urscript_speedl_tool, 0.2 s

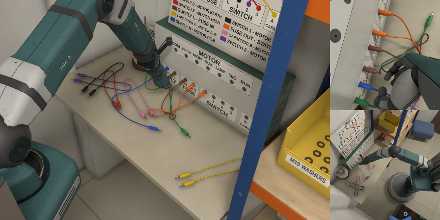R -8 820 1041, -5 51 86, 39 80 -46, 9, tips 17 30 106, 18 65 108, 6 43 74. Base. Camera 1717, 1 70 72, 100 -1 0

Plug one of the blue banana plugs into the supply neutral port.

speedl(in_tool([-0.086, 0.025, -0.209, 0.00, -0.61, -1.06]), a=5)
rq_move(231)
set_thumb([0.000, 0.000, 0.000])
set_index([0.000, 0.000, 0.000])
set_middle([0.000, 0.000, 0.000])
set_base([0.000, 0.000, 0.00])
